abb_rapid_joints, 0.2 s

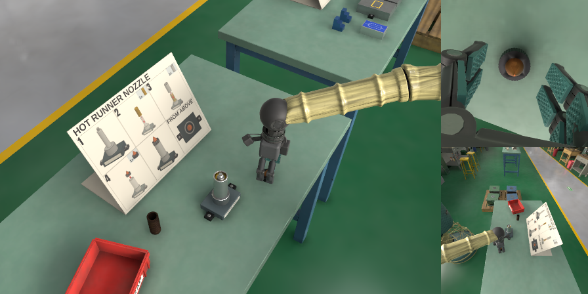R joints 156 60 13 101 -65 -72 -159, 663 -574 48, 0 -1 -100, -8 -100 1, 71. Torso joints 479. Camera 591 240 1067, 18 -63 -75, -96 -27 0
MoveAbsJ [155.7,60.3,12.6,100.7,-65.4,-72.2,-159.2], vmax, fine, tool0;
g_MoveTo 71.5;
Set_torso [478.6];

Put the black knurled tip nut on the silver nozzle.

MoveAbsJ [154.1,60.9,12.7,101.2,-66.6,-70.6,-158.6], vmax, fine, tool0;
